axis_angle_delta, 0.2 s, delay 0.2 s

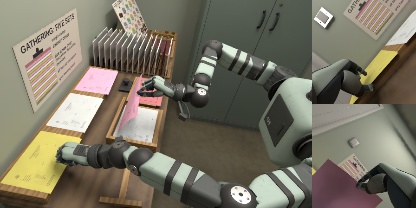R 604 1 171, 85 0 -53, 53 1 85, 0, tips 13 34 105, 14 43 105, 5 37 58, -8 35 51. L 778 232 44, 54 0 -84, -84 1 -54, 16, tips 13 -19 104, 13 -60 105, 5 -37 63, -8 -34 55. Base. Camera 513 591 610, 4 -78 -63, -98 -14 11

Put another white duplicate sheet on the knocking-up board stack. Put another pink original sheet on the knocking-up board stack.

right position: -4.4 1.1 -6.9; rotation: 0.04 1.00 0.02 3.3; thumb: 0.1 0.6 -0.2; index: 0.1 -0.4 -0.2; middle: 0.0 0.0 0.0; ring: 0.0 0.0 0.0
left position: 1.0 0.1 -0.7; rotation: -0.13 0.99 0.02 2.1; gripper: 1.7; thumb: 0.0 0.0 0.0; index: 0.0 0.0 0.0; middle: 0.0 0.0 0.0; ring: 0.0 0.0 0.0
base: 0.0 0.0 0.0
